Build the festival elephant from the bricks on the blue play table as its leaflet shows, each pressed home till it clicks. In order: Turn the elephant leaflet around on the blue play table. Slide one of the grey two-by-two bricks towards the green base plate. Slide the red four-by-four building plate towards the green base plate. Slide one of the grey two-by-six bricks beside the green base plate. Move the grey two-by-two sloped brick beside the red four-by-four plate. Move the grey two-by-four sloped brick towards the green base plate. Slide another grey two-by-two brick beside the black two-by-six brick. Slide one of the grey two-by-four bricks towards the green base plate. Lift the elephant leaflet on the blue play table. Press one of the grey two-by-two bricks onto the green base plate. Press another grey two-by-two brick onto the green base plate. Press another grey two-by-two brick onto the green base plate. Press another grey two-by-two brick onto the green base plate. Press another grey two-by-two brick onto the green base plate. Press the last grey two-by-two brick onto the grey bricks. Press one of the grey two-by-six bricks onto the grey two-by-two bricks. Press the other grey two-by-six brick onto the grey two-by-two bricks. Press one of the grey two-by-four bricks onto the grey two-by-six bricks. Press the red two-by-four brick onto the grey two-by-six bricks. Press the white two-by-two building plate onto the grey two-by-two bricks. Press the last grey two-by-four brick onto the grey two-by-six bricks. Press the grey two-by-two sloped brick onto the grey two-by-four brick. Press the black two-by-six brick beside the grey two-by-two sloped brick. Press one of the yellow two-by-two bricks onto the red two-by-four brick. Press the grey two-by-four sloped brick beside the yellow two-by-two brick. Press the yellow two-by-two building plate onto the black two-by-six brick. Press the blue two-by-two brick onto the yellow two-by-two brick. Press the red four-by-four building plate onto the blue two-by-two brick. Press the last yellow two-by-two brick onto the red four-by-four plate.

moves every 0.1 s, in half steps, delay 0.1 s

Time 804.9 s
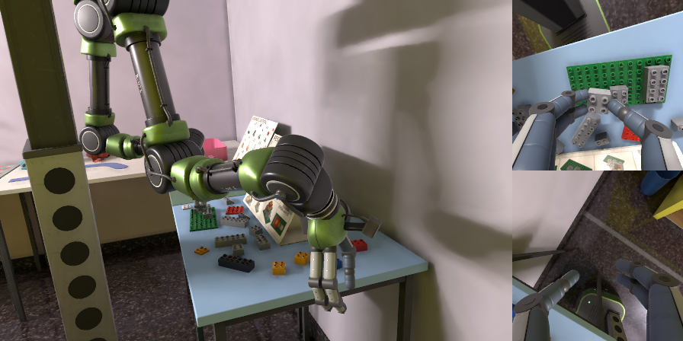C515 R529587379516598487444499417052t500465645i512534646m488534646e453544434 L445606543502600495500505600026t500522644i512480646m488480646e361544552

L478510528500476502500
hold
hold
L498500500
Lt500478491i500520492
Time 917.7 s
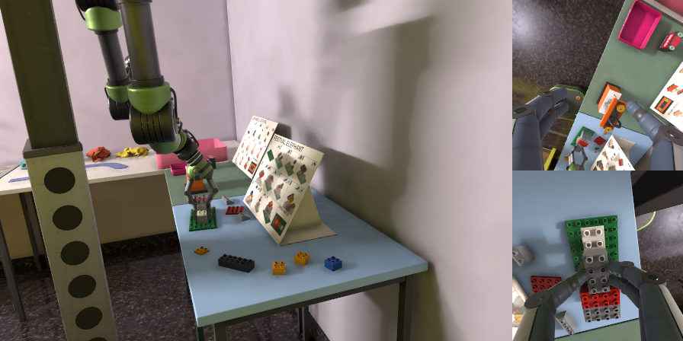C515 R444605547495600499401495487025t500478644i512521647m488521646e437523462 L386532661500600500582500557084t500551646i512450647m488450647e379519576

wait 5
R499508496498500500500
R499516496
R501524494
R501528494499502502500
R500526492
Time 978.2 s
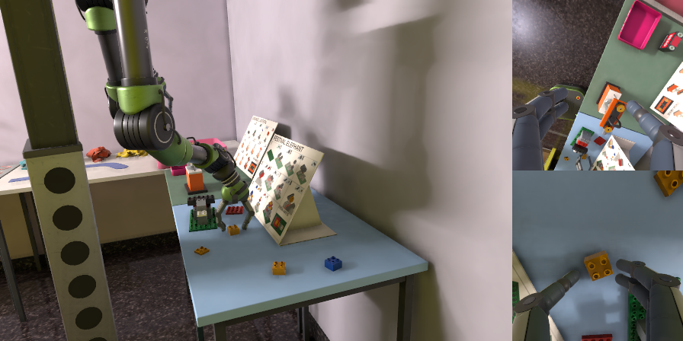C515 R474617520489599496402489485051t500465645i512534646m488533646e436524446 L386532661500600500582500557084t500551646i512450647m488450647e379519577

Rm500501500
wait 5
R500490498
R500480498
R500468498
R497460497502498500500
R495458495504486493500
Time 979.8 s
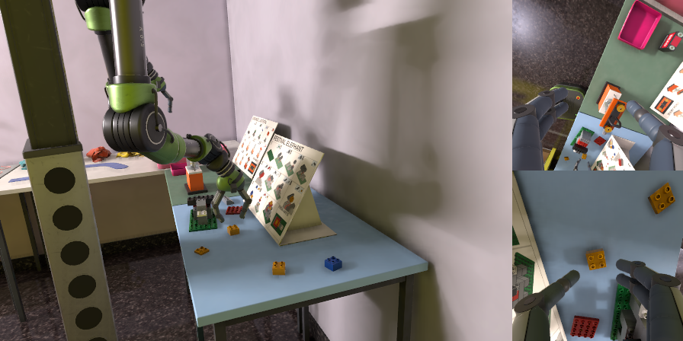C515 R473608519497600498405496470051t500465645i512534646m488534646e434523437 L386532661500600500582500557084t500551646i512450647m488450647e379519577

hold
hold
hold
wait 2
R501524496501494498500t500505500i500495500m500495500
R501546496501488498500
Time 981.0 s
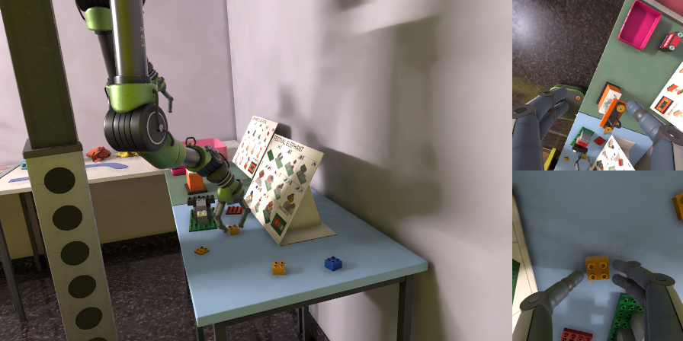C515 R473617519499600499408498461038t500472645i512528646m488527646e434523438 L386532661500600500582500557084t500551646i512450647m488450647e379519577

R499498496t500504500i500496500m500495500
Rt500504500i500496500m500496500
Rt500504500i500496500m500495500
Rt500500501i500501500m500499500
Rt500509497i500494498m500493498
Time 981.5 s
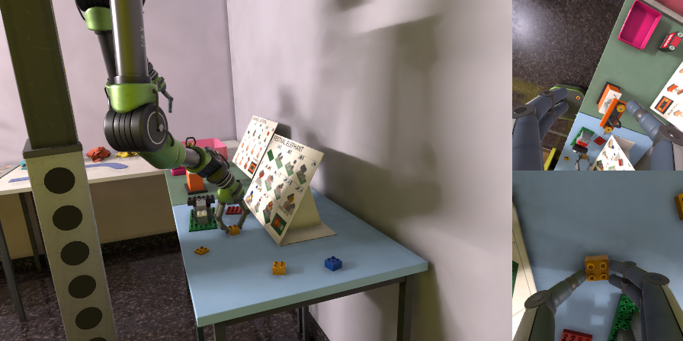C515 R473617519499600499408498461029t500477646i512523647m488522647e434523438 L386532661500600500582500557084t500551646i512450647m488450647e379519577

Rt500519492i500486495m500486495
Rt500525488i500481493m500480492
Rt500521490i500480493m500486494
Rt500519492i500474491m500494499
Ri500472490m500499501
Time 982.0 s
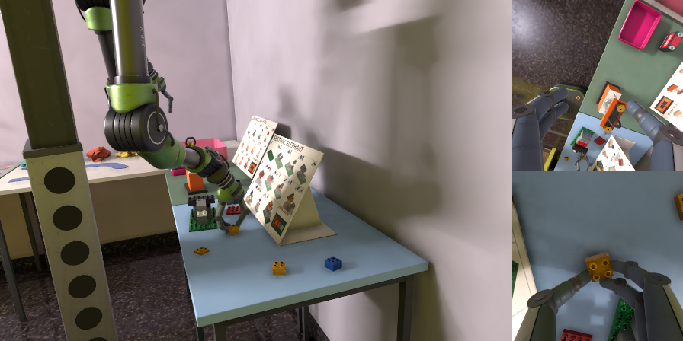C515 R473617519499600499408498461015t500484642i512525646m488508642e434523438 L386532661500600500582500557084t500551646i512450647m488450647e379519577

Ri500471489
R500490498t500517493
R500478498
R500460498
R498448500
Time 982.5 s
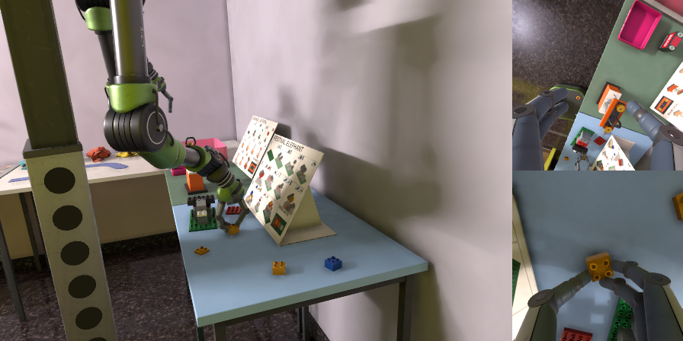C515 R473615519499600499408498461016t500484643i512525647m488509643e434523437 L386532661500600500582500557084t500551646i512450647m488450647e379519577

R490436509500504500500
R479430525500508502500
R460424550500512502500
R444424575499514502500
R427434593499516502500
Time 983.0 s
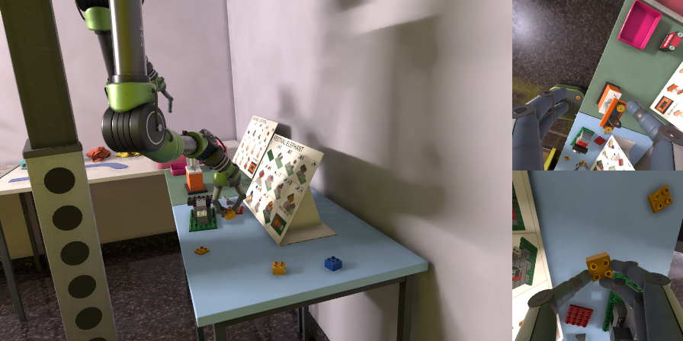C515 R469601525498600500406498466016t500484643i512525647m488509643e436523438 L386532661500600500582500557084t500551646i512450647m488450647e379519577

R420446605499516502500
R417464610499516504500i500470488m500500501
R415478610501516504500
R423492600501516504500
R433502583500514502500
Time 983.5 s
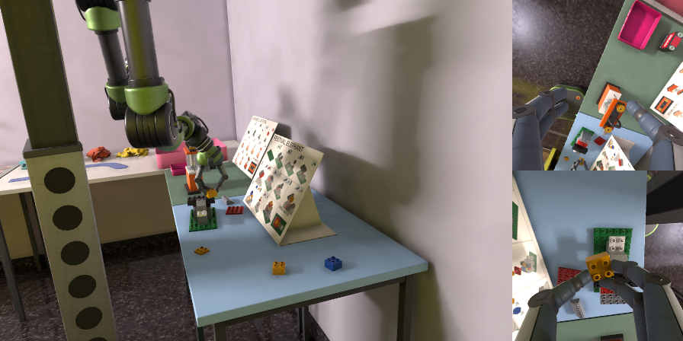C515 R452592548496600499403496477016t500484643i512525647m488509644e438524461 L386532662500600500582500557084t500551646i512450647m488450647e379519577

R451510563499512502500
R464514541499508502500
R480510521500506502500
hold
hold
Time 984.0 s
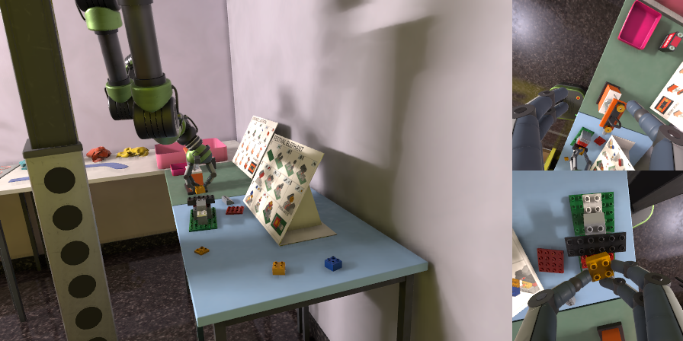C515 R443594559495600499401495484016t500484643i512525647m488509644e436522472 L386532662500600500582500557084t500551646i512450647m488450647e379519576

hold
Rt500516494i500469487
hold
hold
hold
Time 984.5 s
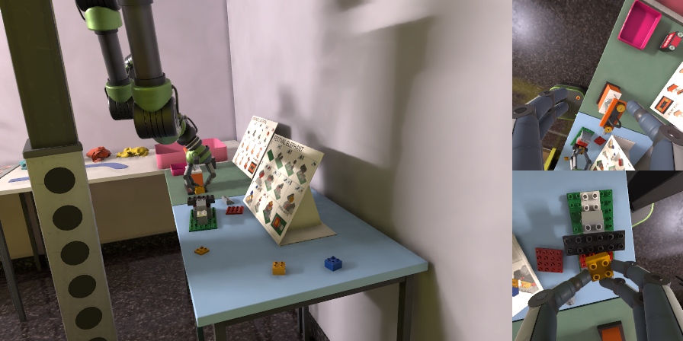C515 R443594559495600499401495485016t500484643i512525647m488509644e436521472 L386532661500600500582500557084t500551646i512450647m488450647e379519576

Rt500517493m500501501
hold
hold
R505506503497518507500
R510512506495534514500
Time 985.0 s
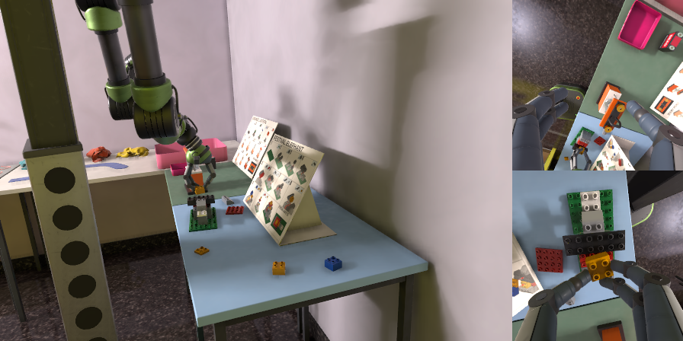C515 R443594559494600499401494487016t500484643i512525647m488509644e436521473 L386532661500600500582500557084t500551646i512450647m488450647e379519576

R510518506495534514500
R506522499
R501520494
R500518492
R498514492
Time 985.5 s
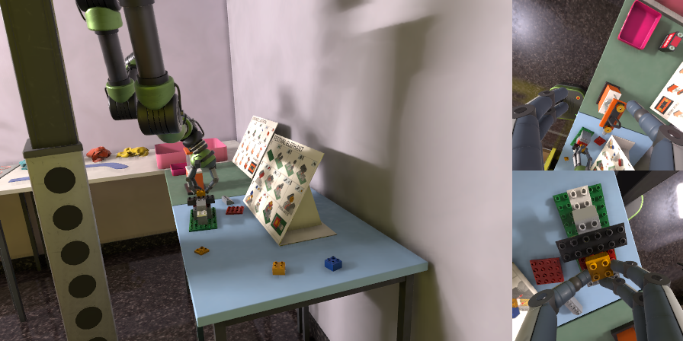C515 R444598560488599498401488502016t500484643i512525647m488509644e437520477 L386532662500600500582500557084t500551646i512450647m488450647e379519576

R499512494i500469486m500502500
R499510496
R500508498
hold
hold
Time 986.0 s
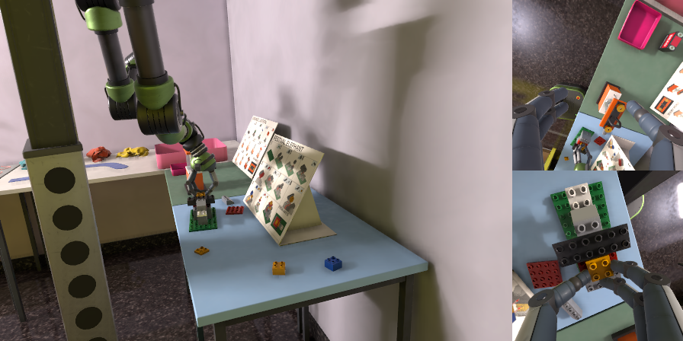C515 R444601560488599498401488502016t500484643i512525646m488509644e437520478 L386532661500600500582500557084t500551646i512450647m488450647e379519576

hold
hold
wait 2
Ri500469485m500502501
hold
hold
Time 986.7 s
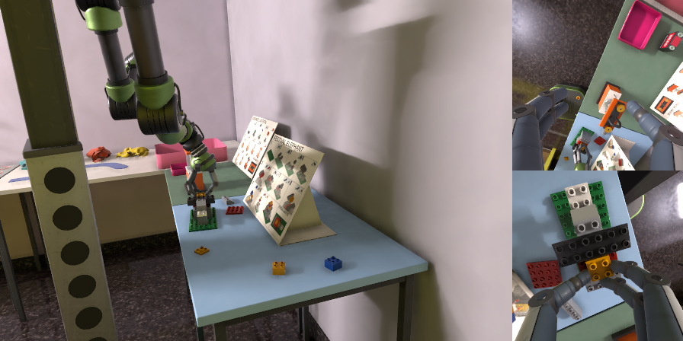C515 R444601560488599498401488502016t500484643i512524646m488509644e437520478 L386532661500600500582500557084t500551646i512450647m488450647e379519576

R499506496
R499514496500500502500
R501520494
R501522494501500504500
Rt500516494i500470487m500501501
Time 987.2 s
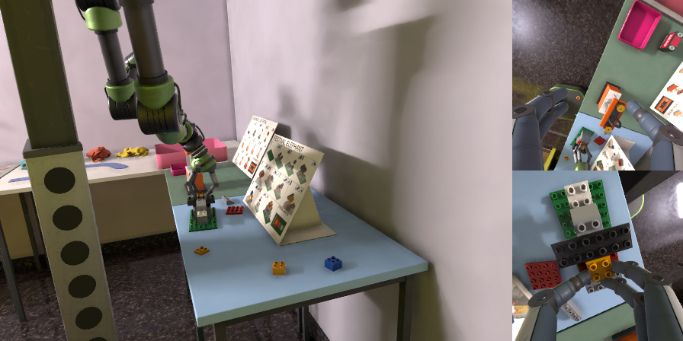C515 R444602560488599498401488502016t500485643i512525646m488511644e437520478 L386532661500600500582500557084t500551646i512450647m488450647e379519576

R498520492t500517492i500477494m500490495
hold
hold
hold
R495504495498500500500t500511496i500480495m500496498
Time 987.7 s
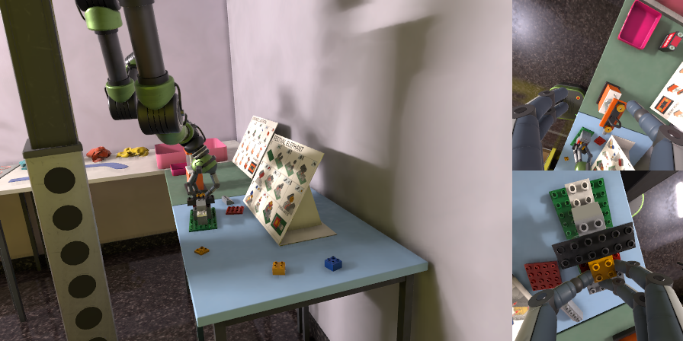C515 R444603560487599499401487502013t500488640i512528647m488508642e437520478 L386532661500600500582500557084t500551646i512450647m488450647e379519577

R495496495500500498500t500504499i500493499m500499500
R495494497t500499500i500501500m500501500
R497494497t500498500i500502500m500502500
Rt500497500i500503500m500503500
Rt500496500i500503499m500505500
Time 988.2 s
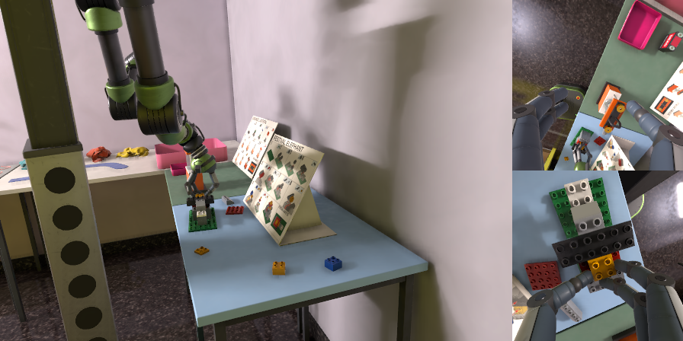C515 R444602560488599498401488502018t500485641i512531647m488509643e437520478 L386532662500600500582500557084t500551646i512450647m488450647e379519577

Rt500490502i500504499m500517502
Rt500489503i500501499m500521503
Rt500491504i500498500m500517503
Rt500494503i500495500m500507502
Ri500496500m500501501
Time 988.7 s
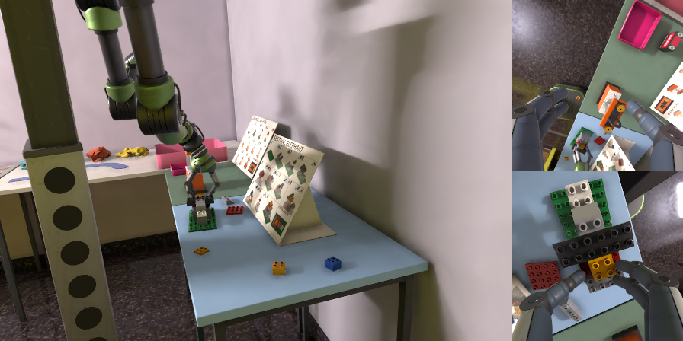C515 R444602559488599498401488502041t500472645i512531647m488530646e437520478 L386532661500600500582500557084t500551646i512450647m488450647e379519576

R500498498 L499496496502502501500
R500490498t500499500m500499500 L501490494509508502500
R500478498t500499500i500498500 L504484491517518504500
R500460498 L516474480528532506500
R501446496 L531468464535544508500
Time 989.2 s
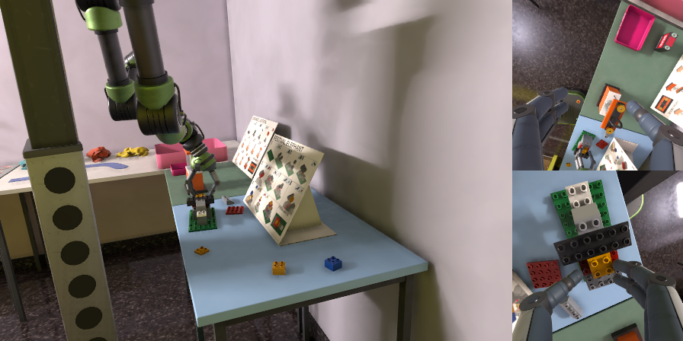C515 R444599560488599498401488502042t500470646i512529647m488529647e437520477 L387530661498600509587497549084t500551646i512450647m488450647e380520574

R513438487501508498500 L560466439537558510500
R529434477503516497500i500501500 L585472414533566511500
R556430460507526496500 L606482399523568509500
R579430444509530496500 L614496391510566508500
R599436432509532496500 L616512391502560508500
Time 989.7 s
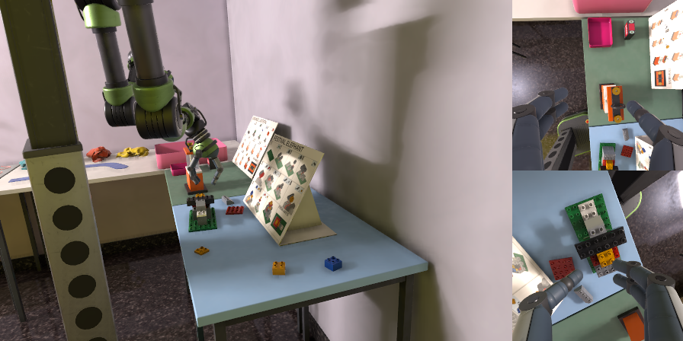C515 R450586556489599503401489512042t500470646i512529647m488529647e438522471 L402525647500595530600497509084t500551646i512450647m488450647e383523560

R608448425509532496500 L614526391499556504500
R615462422509532496500 L613540394499552502500
R617472419511532495500 L609550396498550500500
R618484417511532495500 L608564399498550500500
R616494417511532495500 L604574402498548500500
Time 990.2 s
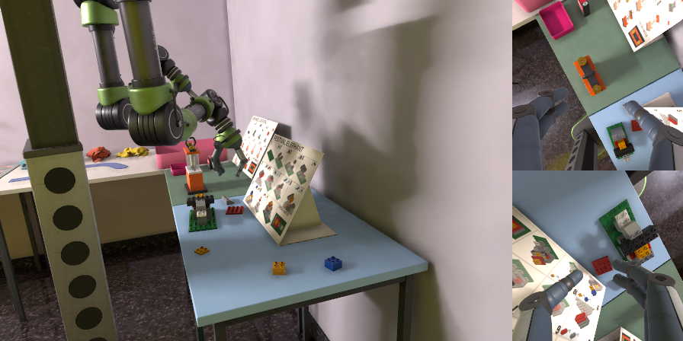C515 R474577540493599513407489534042t500470646i512529647m488529647e440524457 L427532625508595529595501469084t500551646i512450647m488450647e382524545

R606506426510532498500 L599588407496548501500
R590514438510528498500 L593598413493546504500
R569518453508524498500 L585610423489544507500
R548518466508520498500 L578620428488544509500
R526512481 L570630438488542509500
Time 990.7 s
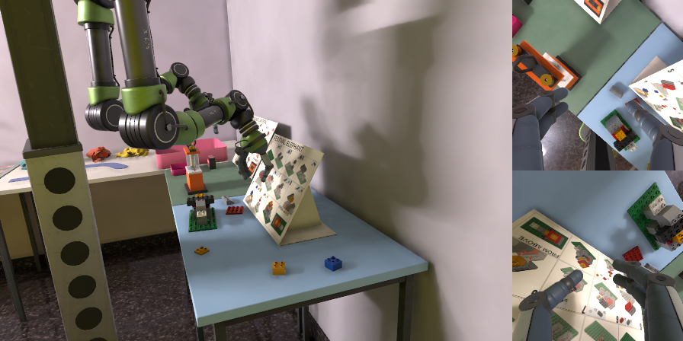C515 R495578526498598521416487552042t500470646i512529647m488529647e438524450 L447552606514597521579502438084t500551646i512450647m488450647e377524538

L561638445486540511500
L551642453487538513500
L542644461487536515500
L532646472487534515500
L524642480489532513500
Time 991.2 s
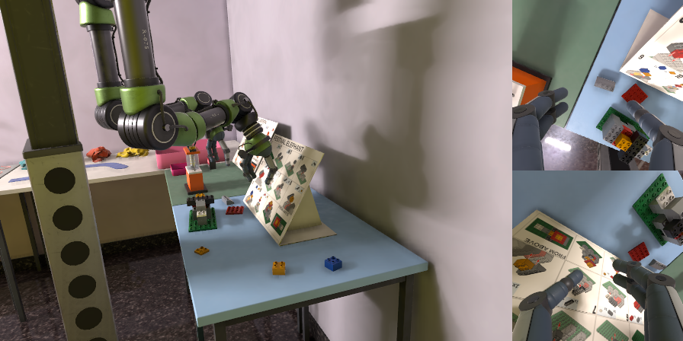C515 R497580525499597522418486555042t500470646i512529647m488529647e437524449 L460582595508599509557503418084t500551646i512450647m488450647e381524544

L513628487490528511500
L506606490492522508500
L503578495494516508500
L501554498495512505500
L500530498
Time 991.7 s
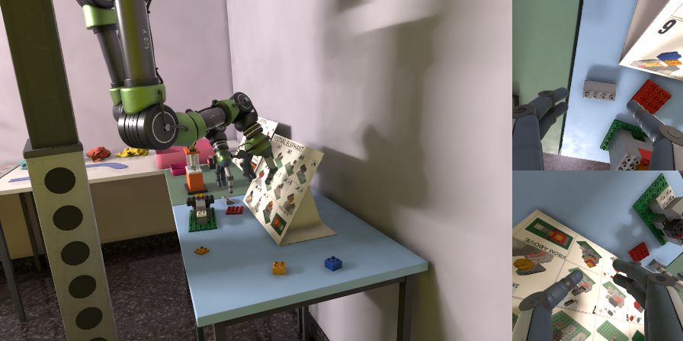C515 R497580525499597522418487555042t500470646i512529647m488529647e437524449 L462607593501600501541500409084t500551646i512450647m488450647e392523554

hold
hold
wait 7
R498500500
hold
hold
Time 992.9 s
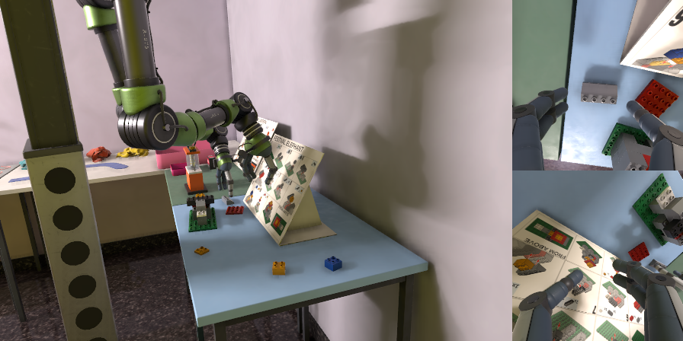C515 R497580525499597522418487555042t500470646i512529647m488529647e437524449 L462610592500600500540500408084t500551646i512450647m488450647e394523556

hold
L499522494t500496500i500504500m500504500
L498542492500498502500t500495500
L498552490t500495500i500505500m500505500
L499542496t500495500i500505500m500505500
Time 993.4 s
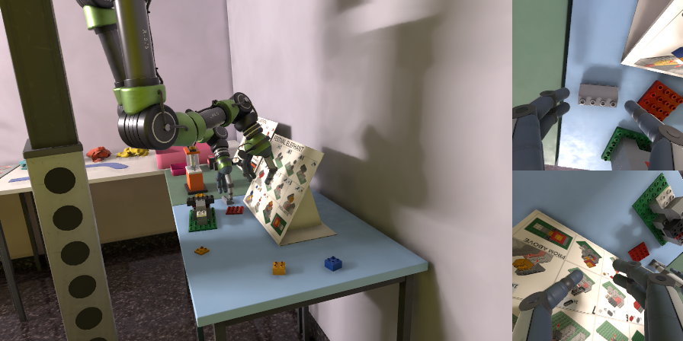C515 R497580525499597522418487555042t500470646i512529647m488529647e437524449 L462614592500600500540500408077t500547646i512453647m488453647e395523556

L500524498t500495500i500505500m500505500
Lt500495500i500505500m500505500
Lt500495500i500505500m500505500
Lt500495500i500505500m500505500
Lt500495500i500505500m500505500
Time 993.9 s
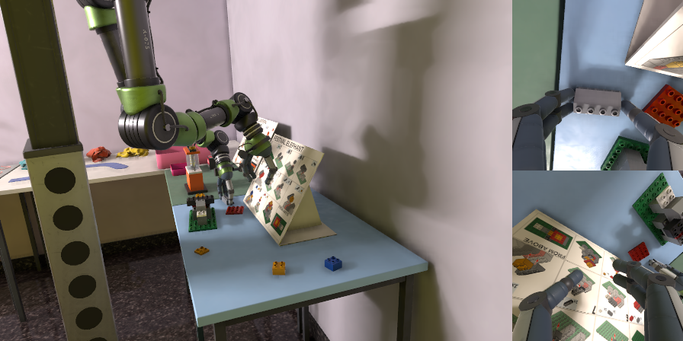C515 R497580525499597522418487555042t500470646i512529647m488529647e437524449 L462619592499600500540500408063t500540646i512460647m488460647e397522558

Lt500499500i500505500m500505500
Lt500495499
Lt500484497i500511498m500511498
Lt500473493i500518496m500518496
Lt500473493i500520496m500520496
Lt500472493i500522496m500522496
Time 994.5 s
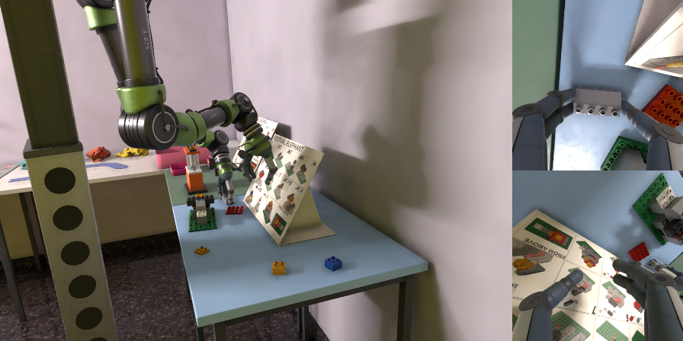C515 R497580525499597522418487555042t500470646i512529647m488529647e437524449 L462618591499600500540500408058t500537645i512462647m488462647e397522558

Lt500473493
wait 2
L498490499
L498478499
L498460499
L500446498500498500500
L499434496500488500500
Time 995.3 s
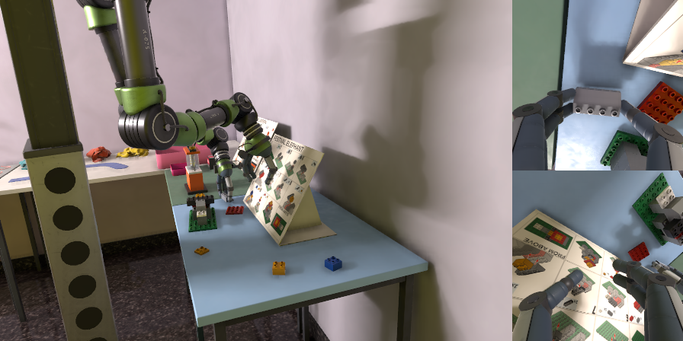C515 R497580525499597522418487555042t500470646i512529647m488529647e437524449 L462613591500600500540500409058t500537645i512462647m488462647e395523556

L498426492500476500500
L495414479500460500500
L491402461500446500500
L485402436500432500500
L478412417500424500500
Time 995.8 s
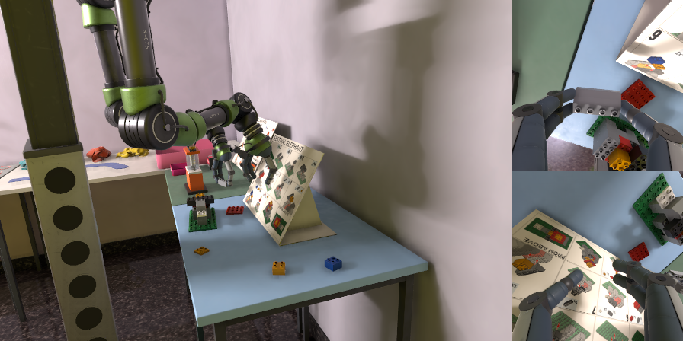C515 R497580525499597522418487555042t500470646i512529647m488529647e437524449 L461597588499600500562501421058t500537645i512462647m488462647e387524549

L469434401498418500500
L457458397500416500500
L447490406500414500500
L437514424500416500500
L436534453500422500500
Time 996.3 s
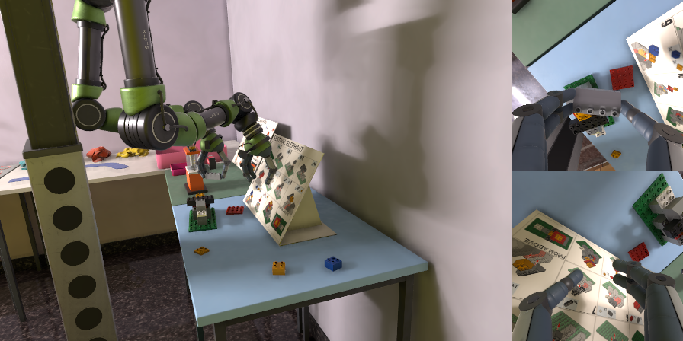C515 R497580525499597522418486555042t500470646i512529647m488529647e437524449 L453586568498600500596502471058t500537645i512462647m488462647e363521536

L438542482500434500500
L448542504500448500500
L460534512500464500500
L476522510500480500500
hold
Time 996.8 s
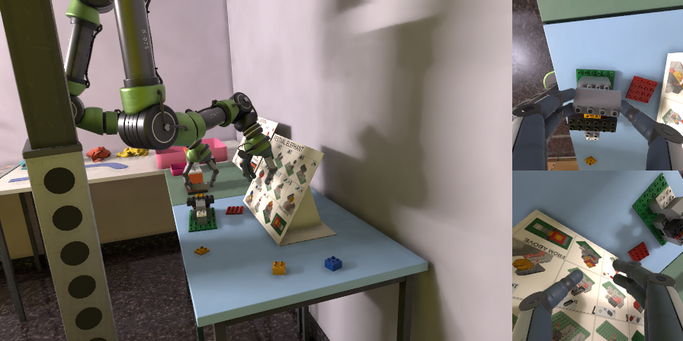C515 R497580525499597522418487555042t500470646i512529647m488529647e437524449 L442594565498600499599502513058t500537645i512462647m488462647e349517532

hold
hold
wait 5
L497504495502498500500
L496510491504496501500
L495518489
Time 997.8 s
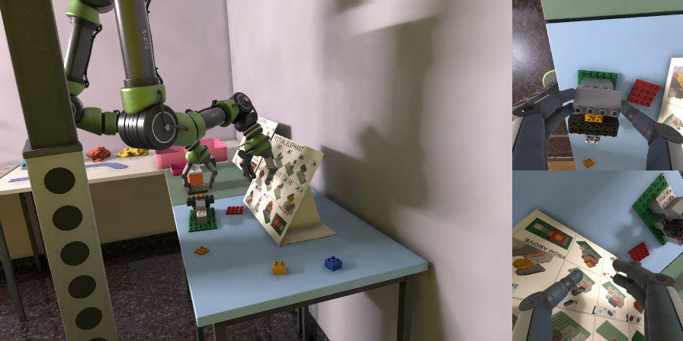C515 R497580525499597522418487555042t500470646i512529647m488529647e437524449 L441596565498600500599502516058t500537645i512462647m488462647e347516532

L498522492
L499522494
L499518494
L499514496
L500512498
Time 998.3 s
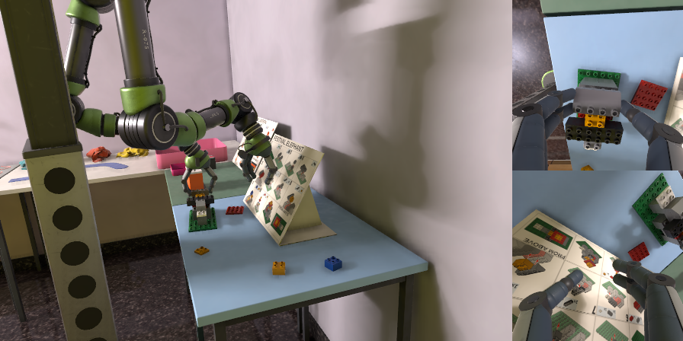C515 R497580525499597522418487555042t500470646i512529647m488529647e437524449 L441600564498600501599502517058t500537645i512462647m488462647e347516534

L500510498
L498508499
L498506499
hold
hold
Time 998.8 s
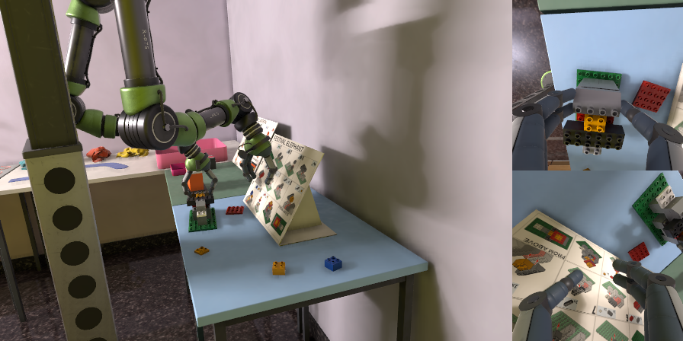C515 R497580525499597522418487555042t500470646i512529647m488529647e437524449 L441602564498600501599502517058t500537645i512462647m488462647e348517534

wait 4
L498508499498500500500
L498518499
L498526499499500502500
L498530499
L495526497499500504500
hold
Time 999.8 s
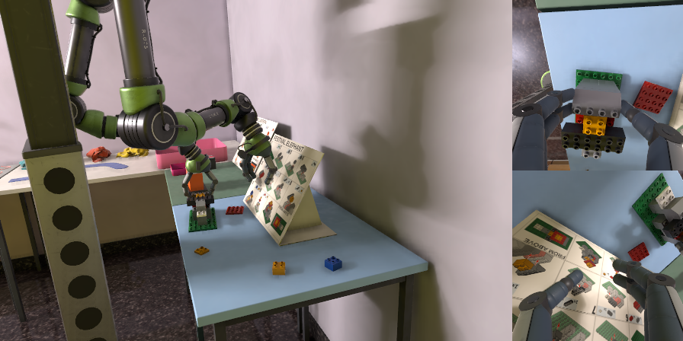C515 R497580525499597522418487555042t500470646i512529647m488529647e437524449 L441604564497600500599503517057t500536644i512462647m488462647e350517535

hold
hold
hold
L496504499500498500500t500486498i500511499m500511499
L496496499500498498500t500499500i500500501m500500501
Lt500501500i500499500m500499500
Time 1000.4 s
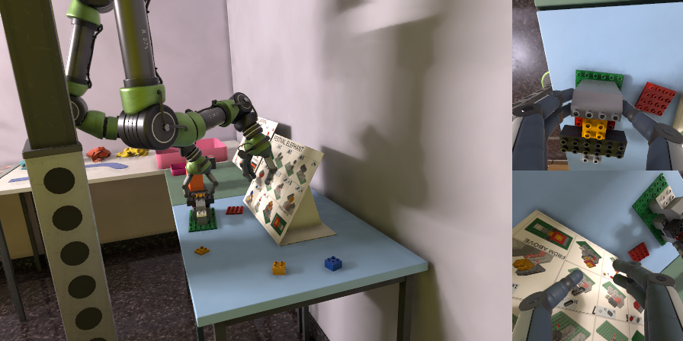C515 R497580525499597522418487555042t500470646i512529647m488529647e437524449 L441605564496600500598503517058t500537645i512462647m488462647e350517535

L498496499t500502500i500497500m500497500
Lt500503500i500497500m500497500
Lt500507500i500494500m500494500
Li500496500m500496500
Lt500505501
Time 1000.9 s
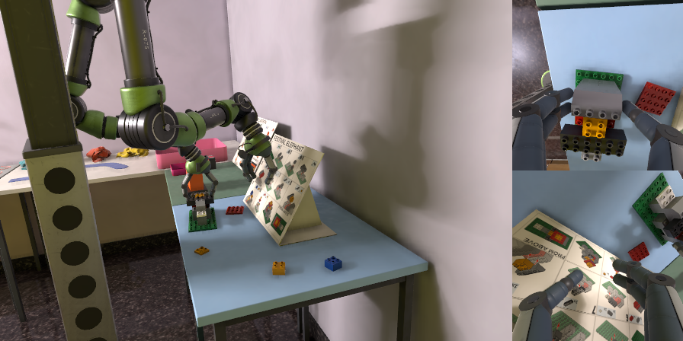C515 R497580525499597522418487555042t500470646i512529647m488529647e437524449 L441604564497600500598503517070t500543645i512457647m488456647e349517534

hold
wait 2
L500490500
L500478498
L498460499
L498448499
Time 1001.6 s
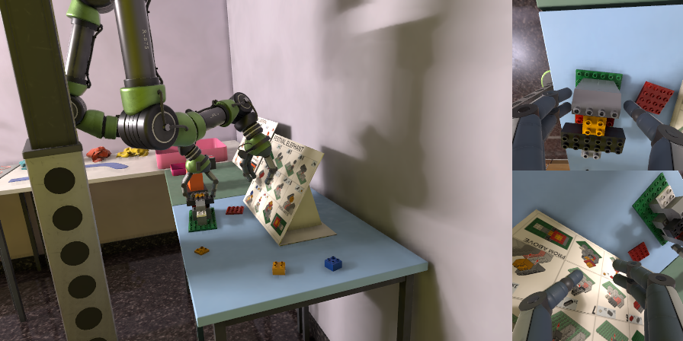C515 R497580525499597522418487555042t500470646i512529647m488529647e437524449 L441603564497600500598503517074t500546646i512455647m488455647e349517534

L498442499
L498444500
L500460498
hold
hold
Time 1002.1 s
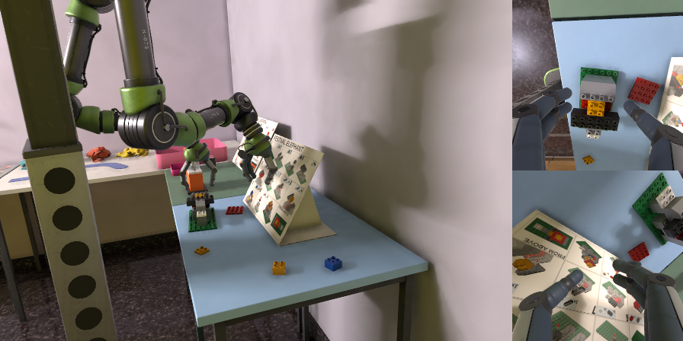C515 R497580525499597522418487555042t500470646i512529647m488529647e437524449 L441592564497600500598503517074t500546646i512455647m488455647e346516533

hold
L498500500
Lt500504501i500495501m500495501
Lt500514502i500486502m500486502
Lt500519502i500479501m500479501
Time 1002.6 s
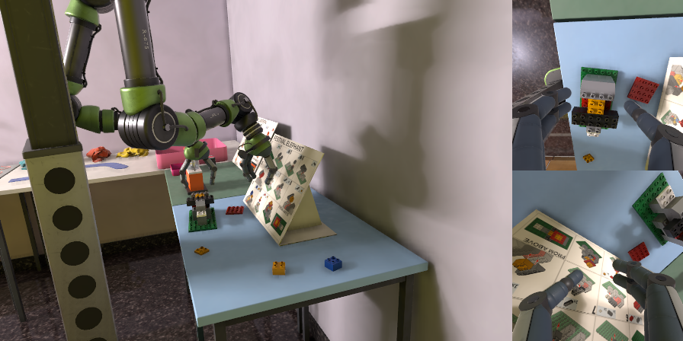C515 R497580525499597522418487555042t500470646i512529647m488529647e437524449 L441591564497600500598503517079t500549646i512453648m488453648e346516533

Lt500523499i500480499m500480499
Li500484498m500484498
Lt500509498
Li500495499m500495499
hold
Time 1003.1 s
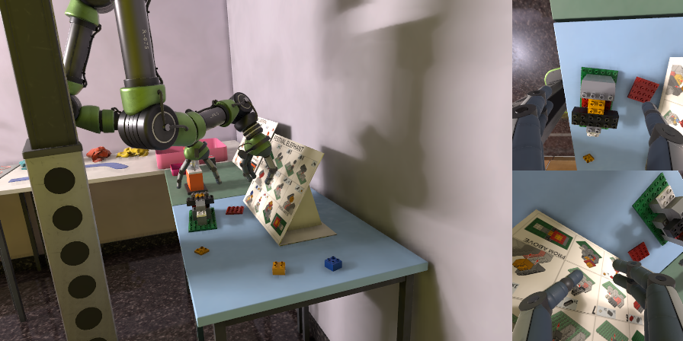C515 R497580525499597522418487555042t500470646i512529647m488529647e437524449 L441591564497600500598503517126t500575646i512426647m488426647e346516533

R499498496500502500500t500495500i500504500m500504500 L500500498500502500500t500496500i500504500m500504500
R501494485499510502500i500505500m500505500 L495498495500506500500t500488500i500512500m500512500
R506490472495520503500i500504500 L489498490500514500500
R512488446493532506500t500498500 L482498484500524500500t500490499i500510499m500510499
R517488422490540509500 L476498475498536500500t500489499i500510499m500510499
R524492392490546509500 L469500462498548499500t500489500i500511500m500511500
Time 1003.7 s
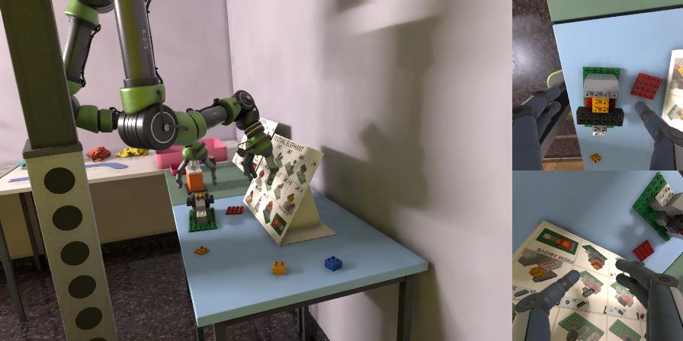C515 R499578518499598519428486568051t500465645i512534647m488534646e437524448 L438591562497600500600503505101t500560645i512442647m488442647e344515532

R529498370488550509500 L464500451498560499500t500488500i500512500m500512500
R532504357487550507500 L465504436498568499500t500488498i500512498m500512498
R531508353487548505500 L471506429498572499500t500488494i500512494m500512494
R532514355489546505500 L475512420498572499500t500487488i500513488m500513488
R532518357488546503500 L481514418496572499500t500487486i500512486m500512486
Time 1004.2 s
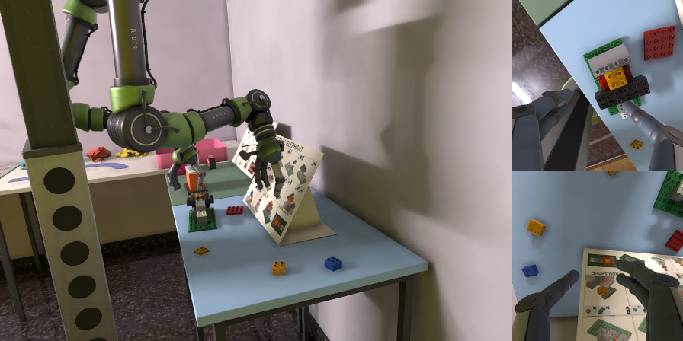C515 R506579488499599512458489590051t500465645i512534647m488534646e431524445 L432592548498600500590502457061t500540640i512462641m488462641e338512533

R532524357488546503500 L486516415496570501500t500489490i500510490m500510490
R533528361486548503500 L494518415496568501500t500496499i500502500m500502500
R530530374486546503500 L500520412496564501500t500500499i500500499m500500499
R526528393488544501500 L504520413496564499500t500498499i500502499m500502499
R520526419490536500500 L508522410496564499500i500503497m500503497
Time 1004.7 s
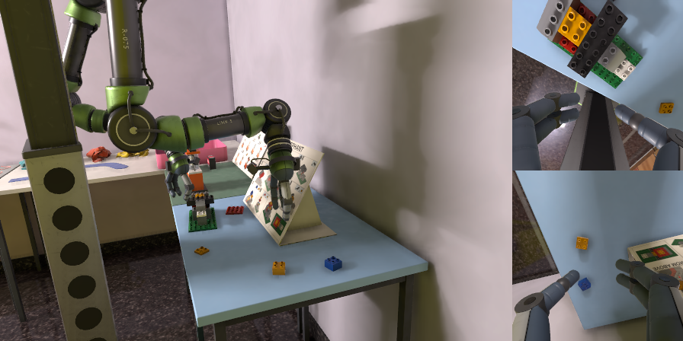C515 R512584462499600505488495599051t500465645i512534647m488534646e429524447 L430596532497600500562502422045t500531631i512470633m488469633e338513545

R513522441492528500500 L512524411496566499500
R507514468494518499500 L518526410498568499500
L522526409498568499500
L528528411498568499500
L533530412496568499500
